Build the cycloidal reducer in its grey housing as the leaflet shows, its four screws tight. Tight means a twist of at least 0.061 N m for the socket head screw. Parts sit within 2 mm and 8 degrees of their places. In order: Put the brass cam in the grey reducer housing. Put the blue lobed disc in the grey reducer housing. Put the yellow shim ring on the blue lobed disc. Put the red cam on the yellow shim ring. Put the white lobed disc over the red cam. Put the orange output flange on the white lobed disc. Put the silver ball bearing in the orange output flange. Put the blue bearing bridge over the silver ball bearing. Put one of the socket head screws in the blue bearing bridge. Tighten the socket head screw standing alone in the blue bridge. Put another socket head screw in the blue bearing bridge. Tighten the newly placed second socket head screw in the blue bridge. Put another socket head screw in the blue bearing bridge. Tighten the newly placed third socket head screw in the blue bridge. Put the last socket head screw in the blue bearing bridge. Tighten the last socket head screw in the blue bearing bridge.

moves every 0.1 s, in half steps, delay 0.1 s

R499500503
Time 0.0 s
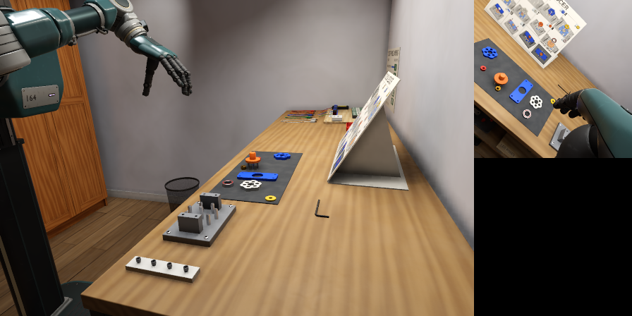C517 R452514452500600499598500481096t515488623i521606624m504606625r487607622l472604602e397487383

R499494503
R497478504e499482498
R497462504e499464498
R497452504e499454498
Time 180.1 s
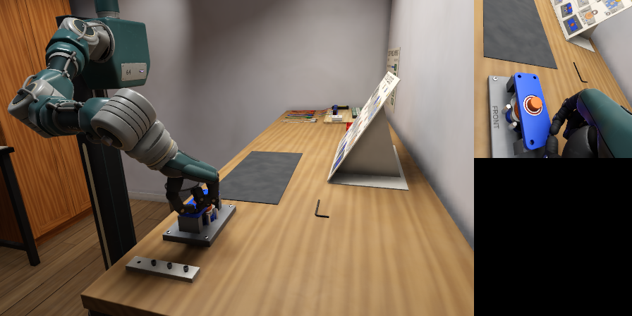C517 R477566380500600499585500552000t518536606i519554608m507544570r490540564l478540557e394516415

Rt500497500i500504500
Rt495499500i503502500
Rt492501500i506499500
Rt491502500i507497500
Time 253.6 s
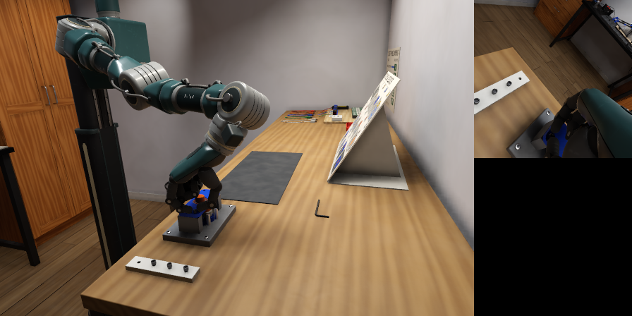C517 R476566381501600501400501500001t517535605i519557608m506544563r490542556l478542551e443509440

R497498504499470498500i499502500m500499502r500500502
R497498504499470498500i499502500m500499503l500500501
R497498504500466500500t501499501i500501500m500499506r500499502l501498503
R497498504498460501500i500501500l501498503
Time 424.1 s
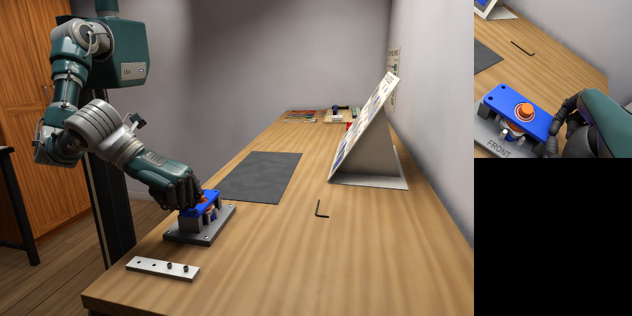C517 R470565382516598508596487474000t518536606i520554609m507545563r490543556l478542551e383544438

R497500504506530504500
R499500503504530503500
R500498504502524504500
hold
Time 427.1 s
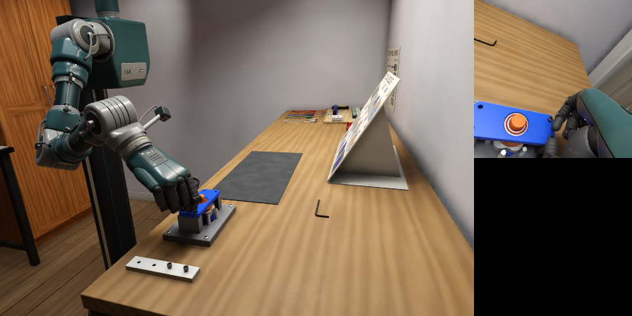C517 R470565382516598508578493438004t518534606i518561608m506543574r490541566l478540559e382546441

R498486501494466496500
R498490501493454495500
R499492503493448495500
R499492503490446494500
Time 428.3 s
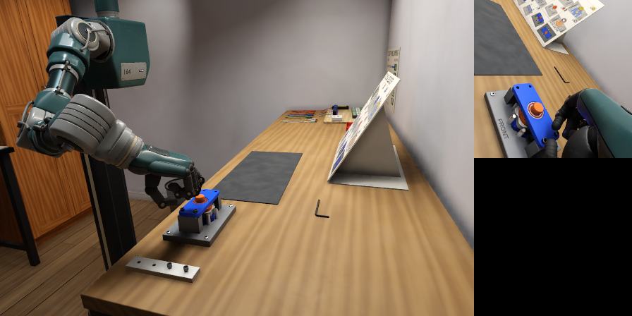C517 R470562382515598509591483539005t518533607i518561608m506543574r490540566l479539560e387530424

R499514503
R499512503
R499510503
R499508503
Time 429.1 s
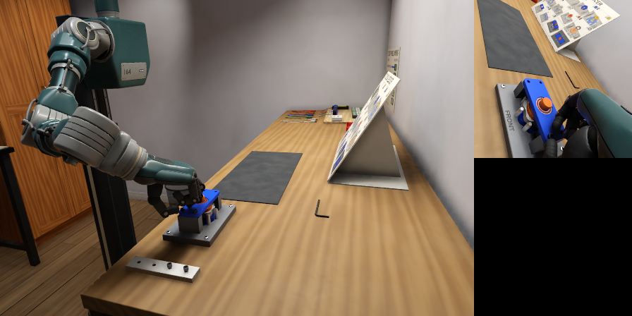C517 R471566382515598509587482547005t518533607i518561608m506543574r490540566l479539560e390530424

R500498504490498516500
R499496503492500511500i500495500
R499498503497500504500t500497500i501495500
Ri501495500
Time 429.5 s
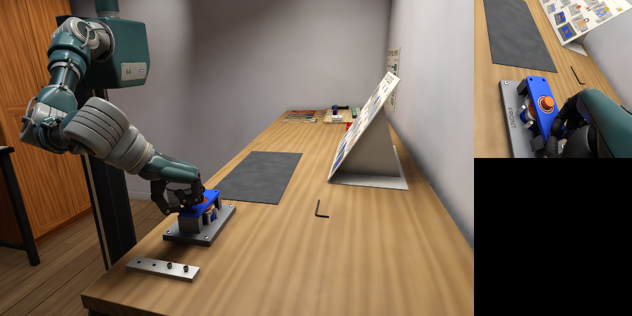C517 R470566382508600504587491548000t518537607i518556608m506543574r490540566l479539560e390529423

R499498503t500498499i500499499
Rt500504498i500497497m500500499r500500499l500501499
Rr500500498l500501498
Ri501496499m500500498
Rt501504499i501496498r500501498l500500498
Rt501504498i501495497m500500498
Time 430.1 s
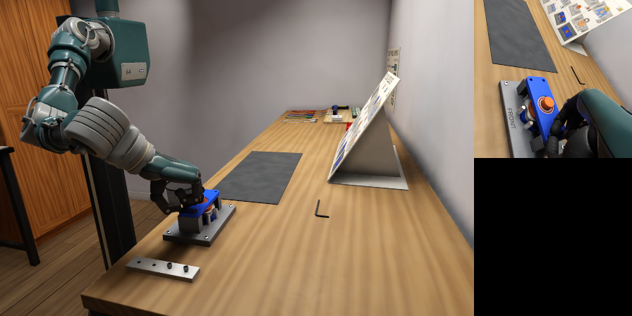C517 R471566382508600504587491548000t518536606i519554608m506543572r490540564l479540558e390528423

Rt501505498i501494497
Rt500506497i501493496r500500499
Rl500500499
Rt501507496i502492495m500501499r500500499
Rt501508496i502491495
hold
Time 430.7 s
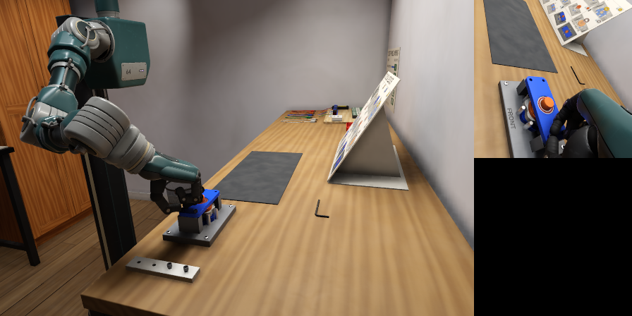C517 R471566382508600504587491548000t518537606i520554608m506543570r490541562l478540556e390528423

Rt501509495i499490494m500500499r500500499
hold
Rt502510494i500489493l501501499
hold
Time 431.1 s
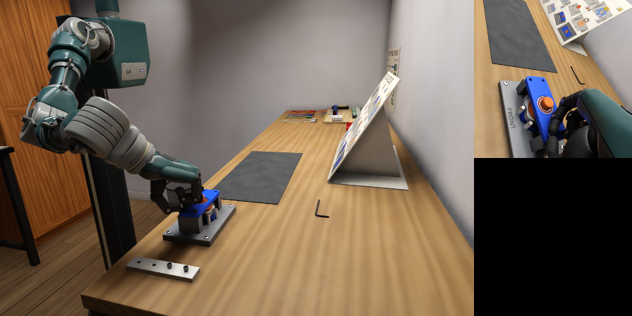C517 R471566382508600504587491548000t517537606i521554608m506544569r490541561l478540556e390528423

Rt502512494m500500499r500501499
Rt502512493i503488492
hold
R498500501500508500500t502514492i503487491l500500499
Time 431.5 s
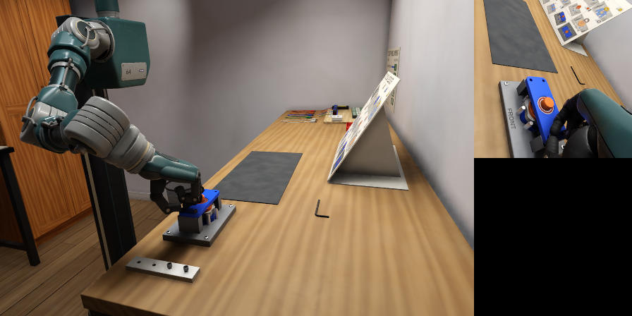C517 R470566383508600504587491548000t518536606i519554608m506544568r490542561l479541555e390528423

R496500502500516500500
R496500502500520500500t502515491i503486490m500500499r499500499
R498500501500520500500
R498500501500520500500t502516490i503484489
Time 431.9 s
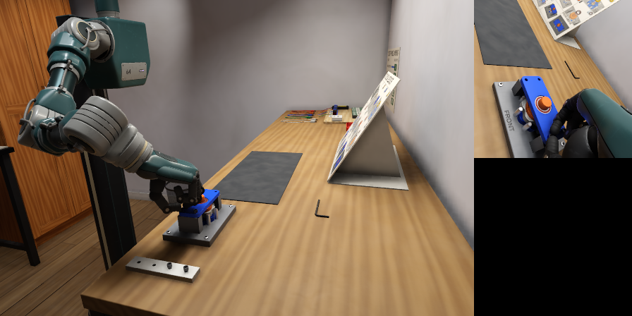C517 R470566382508600503592492538000t518537606i519554608m506544567r490541560l479541554e388530424

R496500502500520500500
R496500502500520500500i503483488m500500499r500500499l500500499
R496500502500522500500t503517489
R498500501499522498500
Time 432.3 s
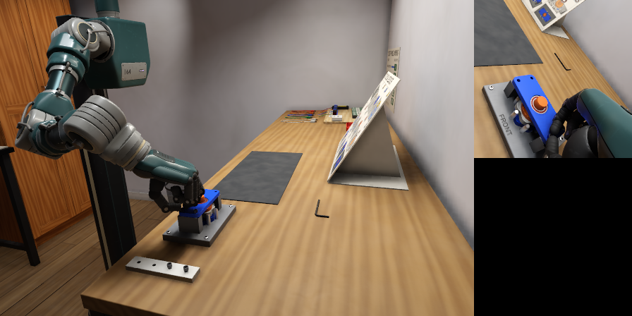C517 R470566382508600502597492524000t517537606i519554608m506544567r490541559l478541554e384532426

R498500501499520498500t503518488i504482486r500501499
R498500501500520500500
R498500501500520500500t503519487i504481485m500500499
R498500501500520500500
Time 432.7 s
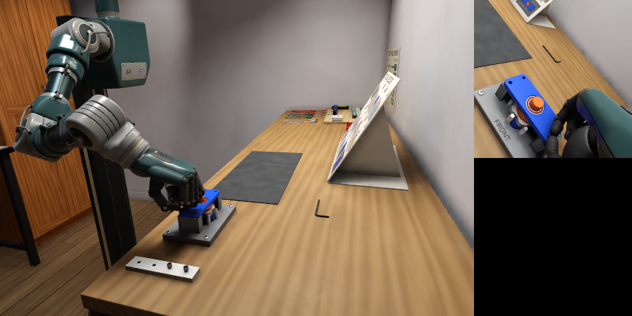C517 R470566382509600501599491508000t518537606i519554608m506544566r490542558l478541553e381535428

R496502502500520500500t503521486i505480485r500500499l501501499e496514513
R496502502498520501500
R498502501498520501500t503521485i505479483m500501499
R498502501500520500500
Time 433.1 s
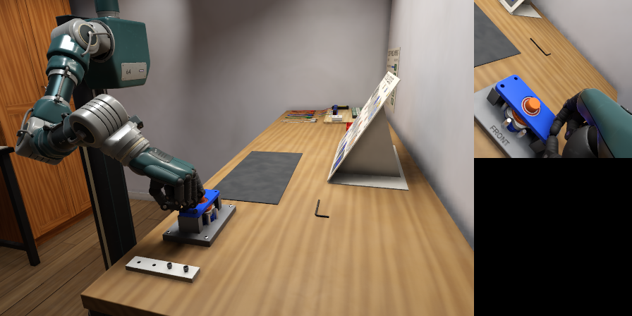C517 R470566382509600499599491494000t518537606i519554608m506544565r490542558l479541552e380537430

R498502501500520500500t503523484
R498502501500512500500i505478482r500501499l500500499
Rt504523483
Rt504524483i506477481m500500499
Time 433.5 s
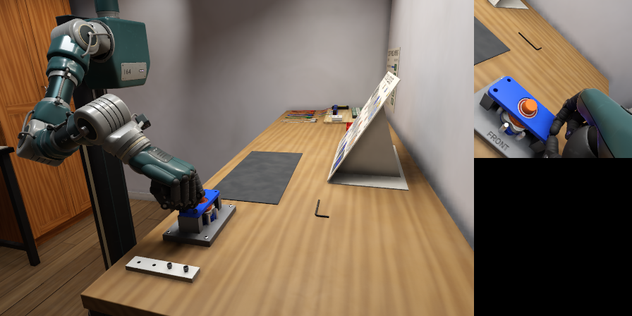C517 R470566382509600498598491483000t518537606i519554608m506545564r490543557l478542552e379539432

hold
R498502501500502500500t504525482i506477480
R498502501500510500500t504525481i506476479r500500499
R498502501500516500500
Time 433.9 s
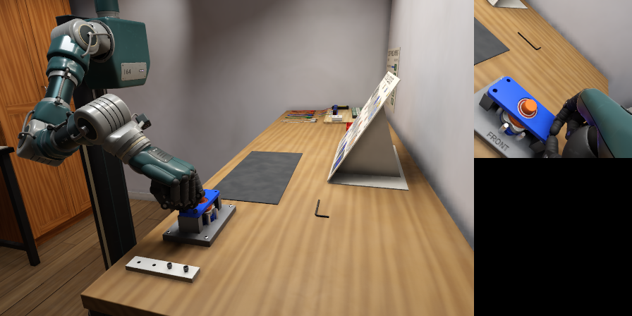C517 R470566382508600498598491481000t518537606i519554608m506545563r490543557l478541551e379539432

R498502501500520500500
R498502501500520500500
R498502501500512500500
hold
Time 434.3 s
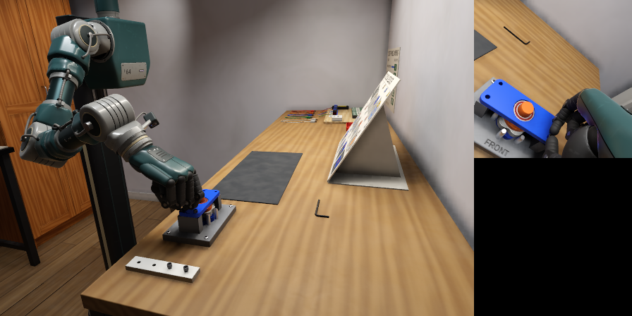C517 R470565382508600497594491468000t518537606i519554608m506545563r490543556l478541551e378541434

hold
R498502501500510500500
R498502501500518500500
R498504501500520500500
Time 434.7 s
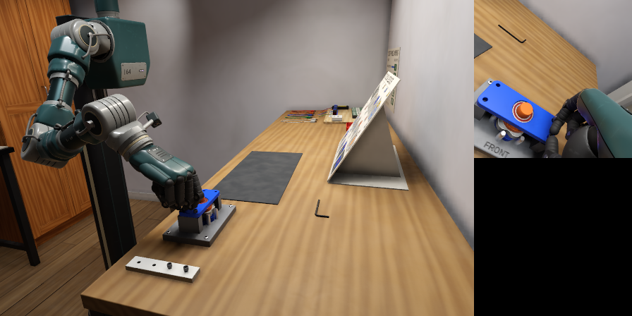C517 R470565382508600497593491463000t518537606i519554608m506545563r490543556l478541551e378542435

R498504501500520500500
hold
hold
hold
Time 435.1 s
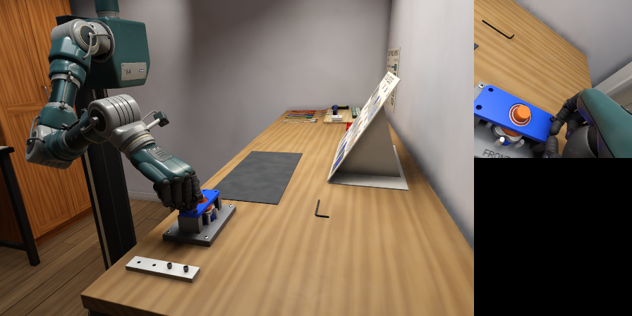C517 R470565382508600496588491454000t518537606i519554608m506545563r490543556l478541551e379544437

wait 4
R498504501500510500500
R498504501500518500500
R498504501500522500500
R498504501498520501500
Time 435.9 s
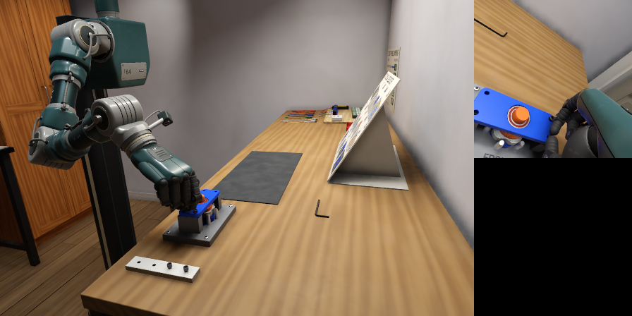C517 R470565382508600495584491446000t518537606i519554608m506545563r490543556l478541551e380544439

R498504501498512501500
hold
hold
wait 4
R498504501500508500500
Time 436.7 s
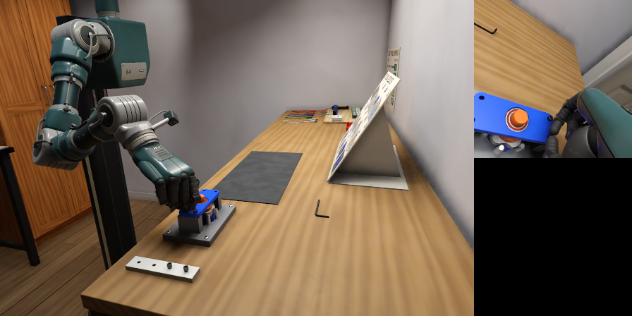C517 R470565382507600494580491440000t518537606i519554608m506545563r490543556l478541551e381546440

R498504501500518500500
R498504501501522502500
R498504501501520502500
R498504501500512500500
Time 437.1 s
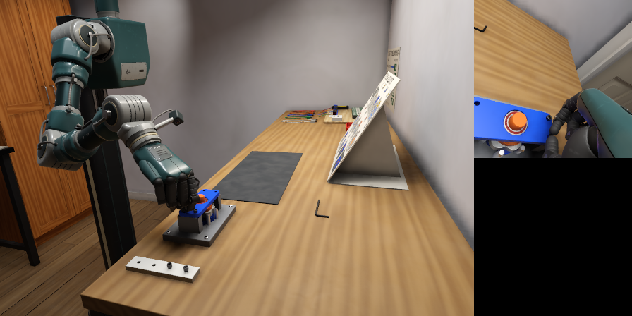C517 R469565382506600494573491432000t518537606i519554608m506545563r490543556l478541551e383547442

hold
hold
hold
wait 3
R498504501500510500500
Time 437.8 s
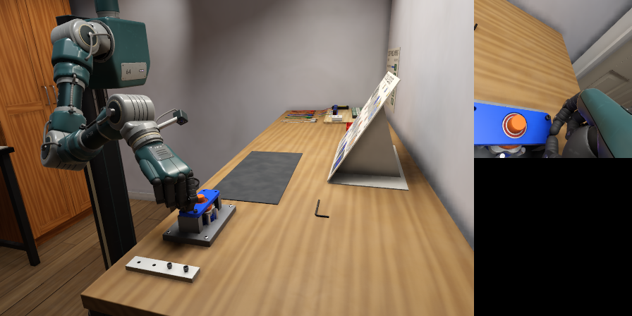C517 R469565382506600493569491428000t518537606i519554608m506545563r490543556l478541551e384548443

R498504501500518500500
R498504501500520500500
R498504501500520500500
hold
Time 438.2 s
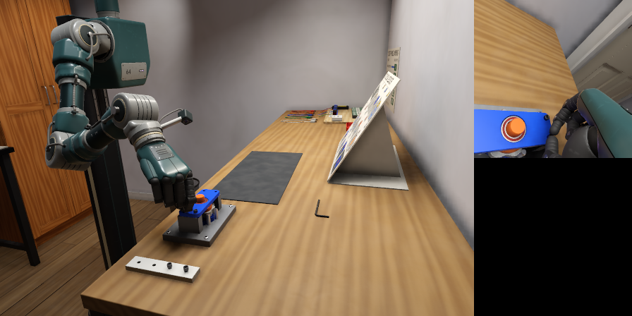C517 R469565382506600493562491422000t518537606i519554608m506545563r490543556l478541551e386549445

hold
hold
R498502501493504495500t502514491i503486490
R496500502487500491500t499500500i500499500
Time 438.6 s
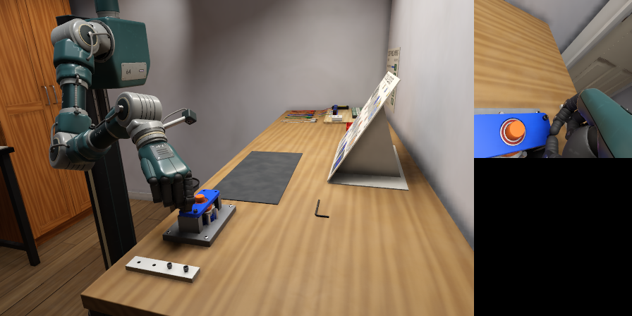C517 R469565382506600492557491419000t518537606i519554608m506545563r490543556l478541551e387549446

R496500502489466492500t500499500i500501500
R498502501496430496500t500498500i500502500
R498500501499414498500t501497500i500503500
R499498503500412500500t500497500i499503500e459444431
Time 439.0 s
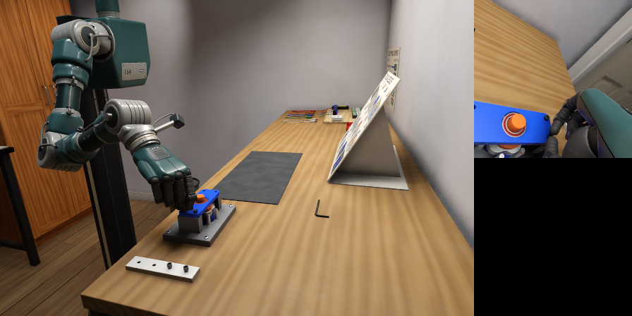C517 R469566382513599488574483436000t518535606i519555608m506545563r490543556l478541551e378548443

R502496504502414499500t500497500i499507500m500499504r500499502l500499501
R504494504501414497500t499499500i499507499m500499507r500498506l500498505
R502494504500414496500i500504499m500499507
R501496502503414496500i500499500m500500506l500499502
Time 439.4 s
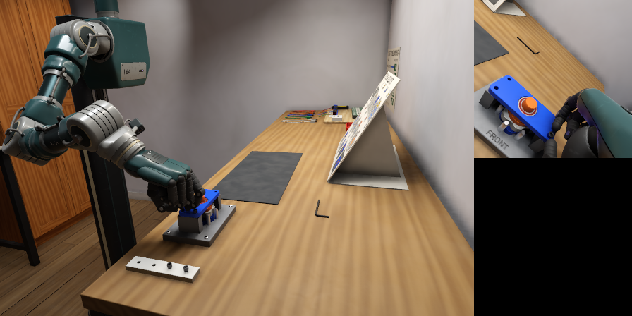C517 R470566382516599498599484493006t518532606i518562608m506544567r490541559l478540553e373536429

R502498504501414497500m500500502r500500502l501500502
R502496504501420497500m500500502r500500502
R500496504501450497500m500500502r500500502
R500496504r500500502l500500502
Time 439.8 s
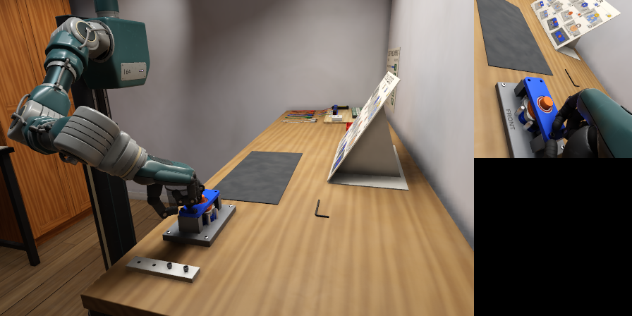C517 R470566382514599508584483552005t517532606i518561608m506543572r490541563l479539557e388526421

Rr500500502
Rl500500502
hold
hold
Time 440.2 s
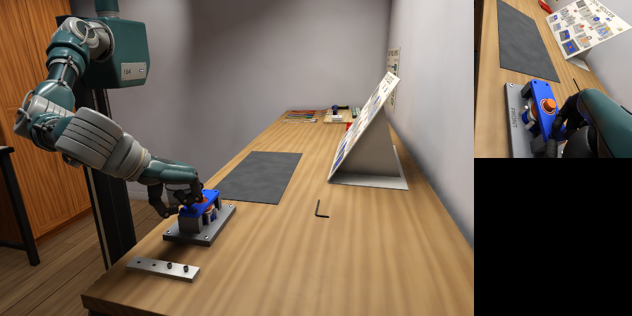C517 R470566383514598510580483558005t517533606i518561608m506543574r490541566l479539559e391524420

R502498504501500502500
hold
hold
hold
